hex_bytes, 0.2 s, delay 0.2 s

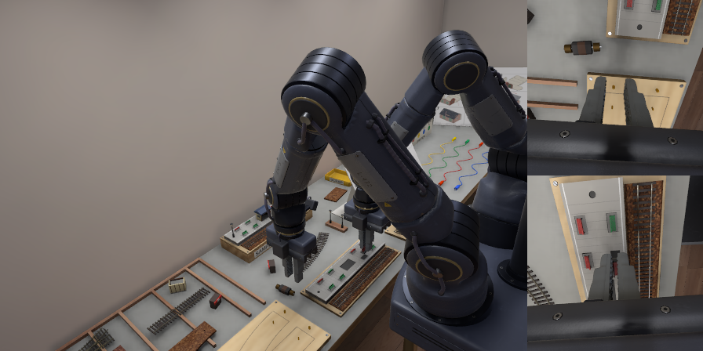R 211 665 833, 0 100 0, 71 0 -70, 5. L 9 619 691, 0 100 0, 72 0 -70, 19. Base. Camera 720, -5 46 89, 100 10 0

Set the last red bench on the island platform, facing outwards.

80180084C800800800F17800800800800800800D32800800800
